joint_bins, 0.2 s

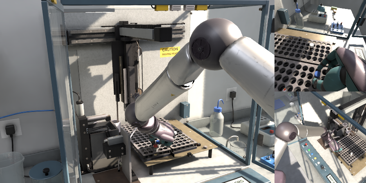R joints -64 60 -5 70 127 -55 -21, 501 485 51, 40 31 -86, 61 -79 0, 12, tips 15 28 124, 15 66 126, 7 43 71, -10 40 63, -22 40 57. Torso joints 811. Camera -308 236 496, 89 36 -28, 37 -93 -3

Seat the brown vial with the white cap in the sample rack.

128 128 128 128 128 128 128 31 128 128 128 128 128 128 128 128 130 128 128 130 128 128 129 128
